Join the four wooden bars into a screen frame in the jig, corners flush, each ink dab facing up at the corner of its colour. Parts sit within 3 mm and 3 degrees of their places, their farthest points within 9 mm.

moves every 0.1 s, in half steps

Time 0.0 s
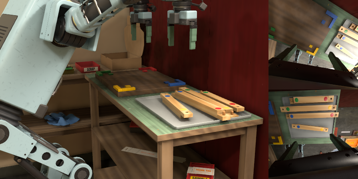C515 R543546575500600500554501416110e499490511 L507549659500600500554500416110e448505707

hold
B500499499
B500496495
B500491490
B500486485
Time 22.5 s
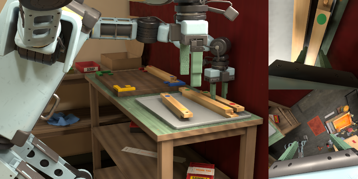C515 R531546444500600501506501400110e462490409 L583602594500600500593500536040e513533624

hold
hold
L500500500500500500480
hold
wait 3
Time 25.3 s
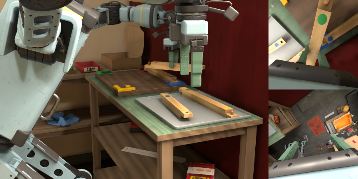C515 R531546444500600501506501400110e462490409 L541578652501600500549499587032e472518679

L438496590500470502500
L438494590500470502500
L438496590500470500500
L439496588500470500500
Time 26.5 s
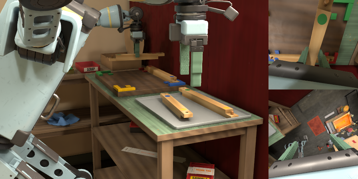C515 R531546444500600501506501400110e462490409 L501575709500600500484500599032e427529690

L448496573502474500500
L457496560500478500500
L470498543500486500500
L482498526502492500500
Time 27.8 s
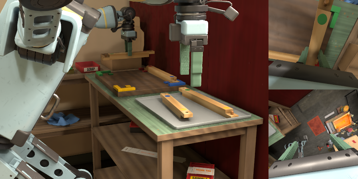C515 R531546444500600501506501400110e462490409 L490576725500600501467499594032e422531689

L488538527498498502500
L483552538
L483556538500498500500
L485554531500498500500
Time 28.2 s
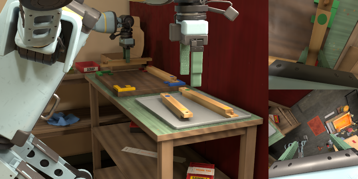C515 R531546444500600501506501400110e462490409 L487586731499600500466500594032e423531689

L491540517
L499524506
L500516502
L502510500500500502500
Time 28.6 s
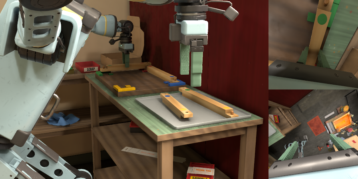C515 R531546444500600501506501400110e462490409 L486593734499600500465500594032e424531689

L504506498
L504502498498502500500
L504500498498504500500
L506502499
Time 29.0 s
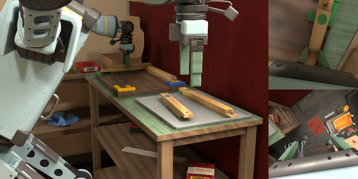C515 R531546444500600501506501400110e462490409 L487594734499600499466500594032e425531689

L506504499
L504508500500502500500
L504508502500504500500
L502506504500504500500
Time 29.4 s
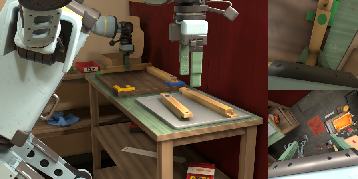C515 R531546444500600501506501400110e462490409 L487595734500600500467500594032e425531689

L502506502502504498500
L502508502502502498500
L504508502502500498500
L504508502500498498500
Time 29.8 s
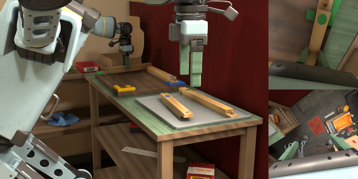C515 R531546444500600501506501400110e462490409 L486596734503600501467500594032e423531689

L502510502500498502500
L502516502500498504500
L502522502499498506500
L502526502
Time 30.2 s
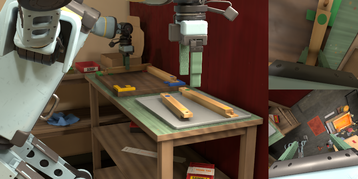C515 R531546444500600501506501400110e462490409 L487596734501600501467500594032e424531689

L502524502498500504500
hold
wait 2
L502510500
L500504500500500500517
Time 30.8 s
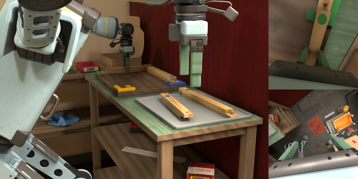C515 R531546444500600501506501400110e462490409 L487597734499600500467500594032e426531690

L500502500
hold
L500498500
hold
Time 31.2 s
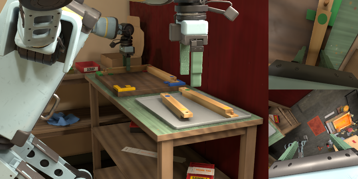C515 R531546444500600501506501400110e462490409 L487597734499600500467500594049e425531689

hold
hold
L500490500
L500476500
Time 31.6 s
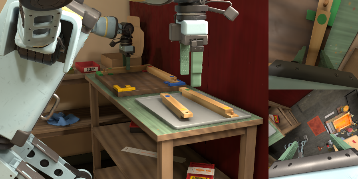C515 R531546444500600501506501400110e462490409 L487595734499600500467500594049e425531690

L500460500
L504452502
L523464506
L543482514500500500465
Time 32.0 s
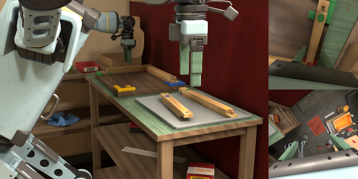C515 R531546444500600501506501400110e462490409 L489587735500600500467500594049e427530690

L566494522
L581500525
Re500500500 L581500525e617478484
L568502522
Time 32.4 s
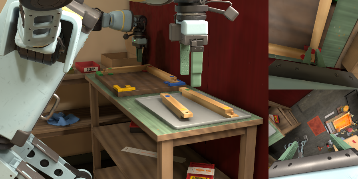C515 R531546444500600500506501400110e462490409 L507587741499600499467500594014e449526688

L550508520
L531526511
L515530509
L504528504
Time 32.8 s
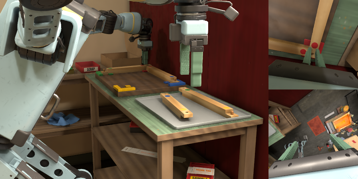C515 R531546444500600501506501400110e462490409 L512592743499600500467500594014e465528683

L500522502
L500520502
L502522502
L502528504
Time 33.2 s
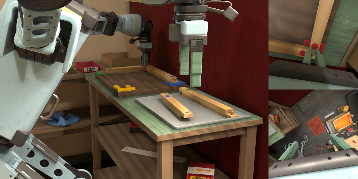C515 R531546444500600501506501400110e462490409 L512593743500600500467500594014e467530682

L502532504
L502536504
hold
hold
L502542504
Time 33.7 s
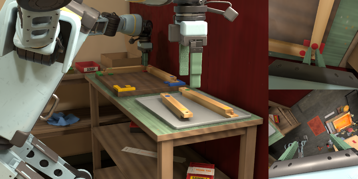C515 R530546443500600501506501400110e462490409 L512593743500600500467500594014e469531681

L502546504
hold
hold
L502534504
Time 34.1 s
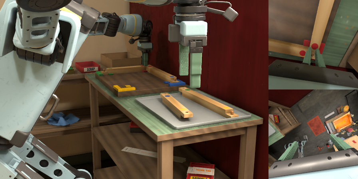C515 R530546443500600501506501400110e462490409 L512593743500600500467500594014e470531681

L502516504
L502484502
L504452500500500500500
L505438484500504500500
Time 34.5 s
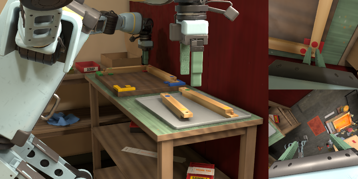C515 R531545445500600500506500400110e462490409 L513589743499600500467500594014e466527683

L511448465500510500540
L519470444500516500540
L529490423500522500540
L534496409500528500535
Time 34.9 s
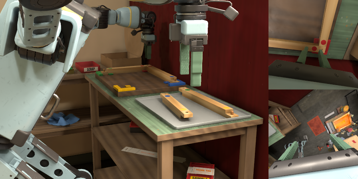C515 R531545444500600501506501400110e462490409 L516582734499600500476500597036e455523686

L537496398500530500500
L539498396500530500500
Re500500500 L539500396498530500500e502490500
L539500396498530500500
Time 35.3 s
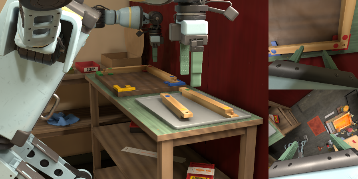C515 R531546444500600501506501400110e462490409 L526581709499600501501499600063e452522687

L539498396498530500500
L537500396498530500500
L537500396498530500500
L539498396498530500500e541488484
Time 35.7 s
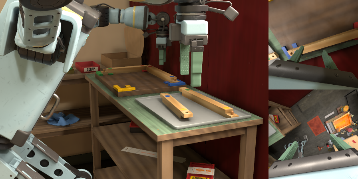C515 R531546444500600501506501400110e462490409 L534581686499600500524500597063e458521685

L539498396498530500500e544480480
L539498396500530500500
L537498398500530500500
L537500398498530498500
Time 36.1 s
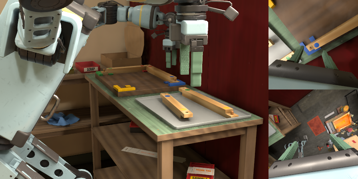C515 R531546444500600501506501400110e462491409 L543580663499600501546500589063e469517680

L537500398498530498500
L537498398500530500500
L539498396500530500500
L539498398500530500500e562486448
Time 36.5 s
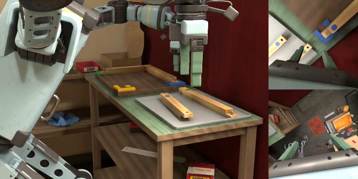C515 R531546444500600500506501400110e462491409 L552580640499600500565500576063e482516672

L537500396500530500500e563490442
L537500396500530500500e563494436
L537500398498530500500e556496435
L539496396498530500500
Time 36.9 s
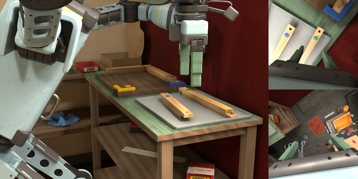C515 R531546444500600500506500400110e462490409 L560580617499600500581501558063e496514658

L537500400500530500500
L534498409500526498500
L528498425500522498500
L519498446500516500500
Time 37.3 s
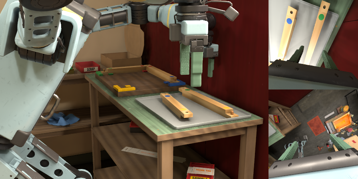C515 R531546444500600500506501400110e462490409 L568579598499600500591500541063e506515642

L511500467500510500500
L505502486
hold
hold
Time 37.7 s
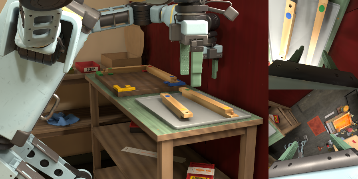C515 R531546444500600501506501400110e462490409 L569580593499600501593500537063e508515638

hold
hold
L500508500500500500486
L500518502
L500536502
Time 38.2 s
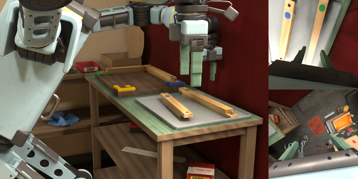C515 R531546444500600501506501400110e462490409 L569582593499600500593500537049e508516638

L502550502
L500554500
L500548500
L500536500
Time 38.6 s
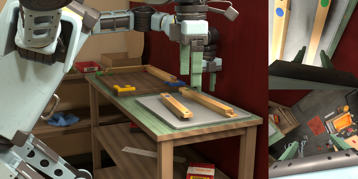C515 R531546444500600501506501400110e462490409 L569592593499600501593501537049e509522638

L500522500
hold
L500502500
hold
hold
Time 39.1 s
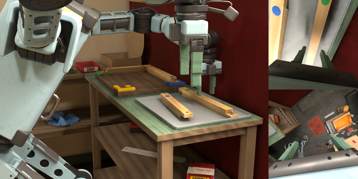C515 R531546444500600501506501400110e462490409 L569595593499600501593500537049e509524637

L500508500
L498518500
L498526500
L500528498
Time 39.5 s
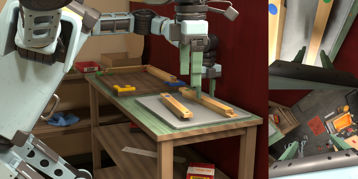C515 R531546444500600501506501400110e462490409 L569600593499600500593500537049e509525637

L500524500
L500518500e502502496
hold
hold
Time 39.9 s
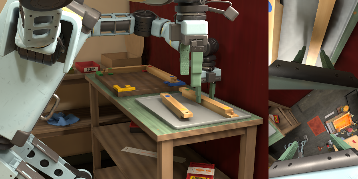C515 R531546444500600501506501400110e462490409 L569603593499600501593500537049e510527636

hold
L500500502
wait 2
L500500500500500500471
hold
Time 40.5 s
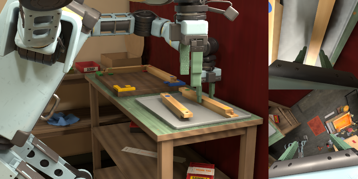C515 R531546444500600501506501400110e462490409 L569603593499600501593500537037e510527637

hold
hold
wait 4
L500486500
L500468500
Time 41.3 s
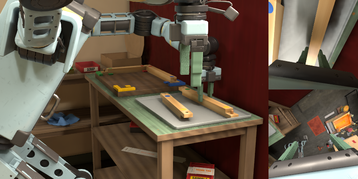C515 R531546444500600501506501400110e462490409 L569602593499600501593500537032e510526637

L498436502
L493412507
L482410520
L465428537
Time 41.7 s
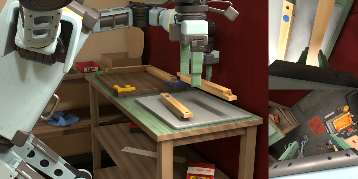C515 R531546444500600501506501400110e462490409 L566584597500600501593500537032e507518641

L443454559500502500500
L425476579e438476592
L415490588
L414492590
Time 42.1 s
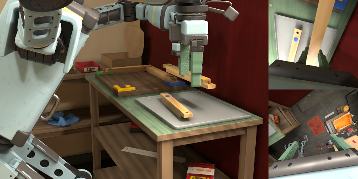C515 R531546444500600501506501400110e462491409 L550579614500600500593500536032e494513660

L416494590
L416496590
L416496590500502502500e400510571
L416496592e393514564
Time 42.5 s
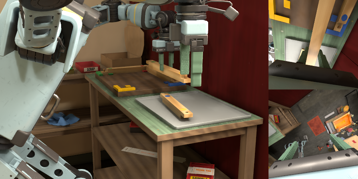C515 R531545444500600501506501400110e462490409 L531577633500600500594500535032e473515678

L416496590
L414496592
L416494590502500500500
L416494590
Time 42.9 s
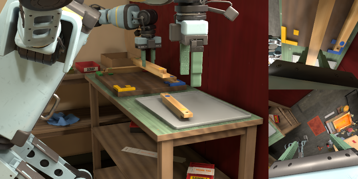C515 R531546444500600501506501400110e462490409 L512577653500600501594500535032e448522688

L414496592
L414496592500502502500
L416494590
L417496588
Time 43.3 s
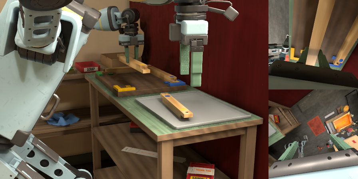C515 R531546444500600501506501400110e462490409 L493576672500600500594500534032e422532689

L427496579
L440496566e434512484
L460498546
L476498526
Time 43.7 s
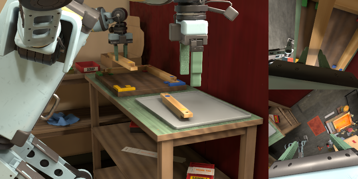C515 R531546444500600501506501400110e462490409 L481575684500600500594500534032e407536686

L491498513
L496498504
hold
hold
hold
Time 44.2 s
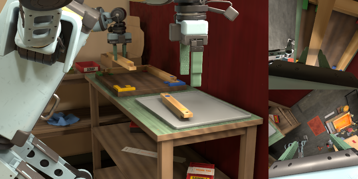C515 R531546444500600501506501400110e462490409 L480575685499600500594500534032e406536685

L496508496
L487518493
L473536488
L465550485
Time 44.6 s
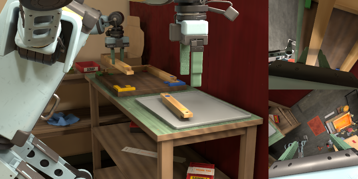C515 R531546444500600501506501400110e462490409 L476581683499600501594500534032e402537684

L465556485498500500500e460514481
L473550488e466518483
L483538493e481508490
L494524497e494498497
